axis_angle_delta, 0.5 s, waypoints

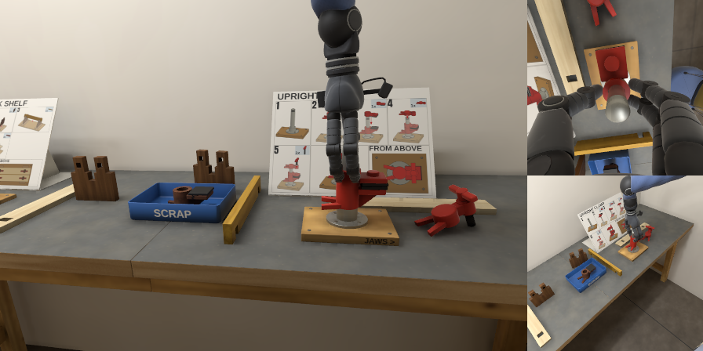R 884 -155 131, 0 -10 -100, -100 -10 1, 40, tips 0 -32 176, 15 31 178, -15 30 178. Base. Camera 241 -303 311, 85 45 -29, 46 -89 -3

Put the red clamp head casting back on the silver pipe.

position: 0.1 -0.2 9.1; rotation: -0.73 0.09 0.68 0.8; gripper: 7.5; thumb: 0.0 -1.8 0.0; index: 0.0 1.7 -0.1; middle: 0.0 1.8 0.0
base: 0.0 0.0 0.0
